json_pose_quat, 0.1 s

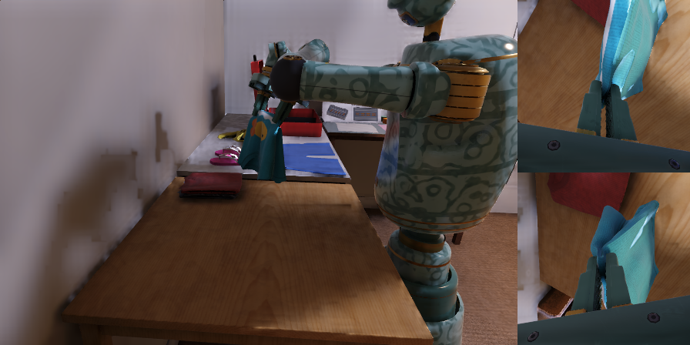R 554 -107 289, 24 34 -91, -67 -62 -41, 7. L 463 -13 291, 43 12 -89, -68 -61 -41, 7. Base. Camera 278 944 485, 23 -91 -35, -97 -25 2
{"right": {"position": [0.554, -0.107, 0.289], "rotation": [0.207, -0.898, 0.385, -0.045], "gripper": 0.007}, "left": {"position": [0.463, -0.013, 0.291], "rotation": [0.148, -0.881, 0.413, -0.176], "gripper": 0.007}, "base": [0.000, 0.000, 0.000]}

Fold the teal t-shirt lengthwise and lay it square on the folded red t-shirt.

{"right": {"rotation": [0.208, -0.898, 0.386, -0.045], "gripper": 0.004}}
